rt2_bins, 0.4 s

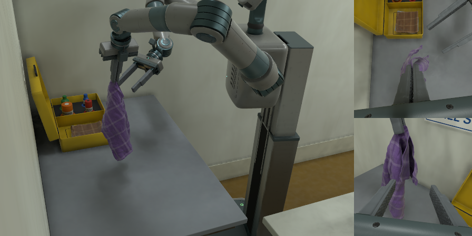R 574 15 355, 65 64 -41, 70 -71 1, 76. L 619 131 440, 15 -35 -93, -92 -39 0, 3. Base. Camera 572 1495 1045, -12 -86 -49, -99 12 4

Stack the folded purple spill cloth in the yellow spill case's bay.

0 135 143 121 128 128 128 104 128 128 128 128 128 128 249 128 128 128
